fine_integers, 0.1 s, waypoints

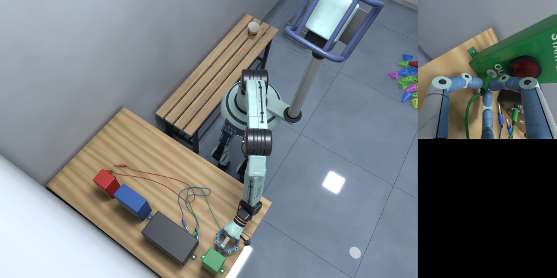R 634 268 46, 87 -4 -48, 21 -87 45, 14, tips 0 -18 132, 10 5 130, -13 8 132. Base. Camera 861 333 1551, -39 -25 -89, -57 82 2
63373,26811,4556,24067,6056,14054,1380,0,-1772,13210,997,506,12982,-1344,831,13191,0,0,0

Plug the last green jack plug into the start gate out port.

61741,26872,4425,23056,6030,15523,1393,0,-1746,13167,1211,651,13034,-1305,789,13234,6,16,-4
